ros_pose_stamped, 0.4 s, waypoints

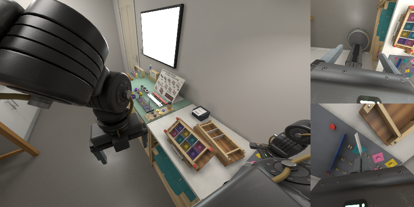R 127 -641 984, 0 0 -100, 81 -59 0, 2. L 316 -20 1285, 0 0 -100, 0 -100 0, 110. Base. Camera 130 -36 1588, 73 -32 -60, -40 -91 0
right_pose: {position: {x: 0.1270, y: -0.6414, z: 0.9845}, orientation: {x: -0.892, y: -0.451, z: 0.002, w: 0.002}}
right_gripper: {position: 0.0022}
left_pose: {position: {x: 0.3160, y: -0.0197, z: 1.2845}, orientation: {x: -1.000, y: 0.000, z: 0.000, w: 0.000}}
left_gripper: {position: 0.1100}
base: {forward: 0.0000, left: 0.0000, turn_left: 0.000}

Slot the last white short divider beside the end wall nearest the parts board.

right_pose: {position: {x: 0.2957, y: -0.6470, z: 0.9809}, orientation: {x: -0.747, y: -0.665, z: 0.000, w: 0.003}}
right_gripper: {position: 0.0002}
left_pose: {position: {x: 0.3158, y: -0.0195, z: 1.2846}, orientation: {x: -1.000, y: 0.000, z: 0.000, w: 0.000}}
base: {forward: -0.0001, left: 0.0000, turn_left: 0.000}
